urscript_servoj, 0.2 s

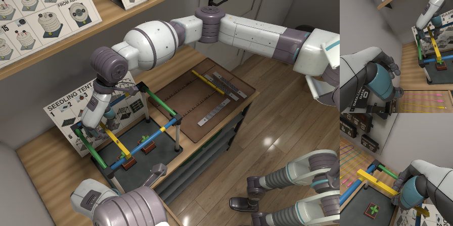R joints 96 37 -75 88 82 -67 2, 786 -71 334, -7 -6 -100, 66 74 -9, 8, tips 21 44 153, 32 73 154, 10 72 154. L joints 142 53 -123 112 85 -50 41, 698 200 437, 0 0 -100, -94 34 0, 36, tips 21 -30 154, 34 -86 155, 9 -86 154. Torso joints 535. Base. Camera 532 303 1003, 4 -57 -82, -100 -6 -1
servoj([1.6723, 0.6445, -1.3117, 1.5438, 1.4383, -1.1749, 0.0375]) # right
rq_move(239) # right
set_thumb([0.021, 0.044, 0.153]) # right
set_index([0.032, 0.073, 0.154]) # right
set_middle([0.010, 0.072, 0.154]) # right
servoj([2.4707, 0.9251, -2.1514, 1.9495, 1.4900, -0.8736, 0.7180]) # left
rq_move(178) # left
set_thumb([0.021, -0.030, 0.154]) # left
set_index([0.034, -0.086, 0.155]) # left
set_middle([0.009, -0.086, 0.154]) # left
set_torso([0.535])
set_base([0.000, 0.000, 0.0000])

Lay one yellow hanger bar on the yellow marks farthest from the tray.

servoj([1.6620, 0.6391, -1.3046, 1.5276, 1.4658, -1.1757, -0.0187]) # right
rq_move(255) # right
set_thumb([0.022, 0.078, 0.138]) # right
set_index([0.030, 0.055, 0.147]) # right
set_middle([0.008, 0.053, 0.144]) # right
set_thumb([0.021, -0.029, 0.154]) # left
set_index([0.034, -0.087, 0.155]) # left
set_middle([0.008, -0.086, 0.154]) # left
set_base([0.000, 0.000, 0.0001])
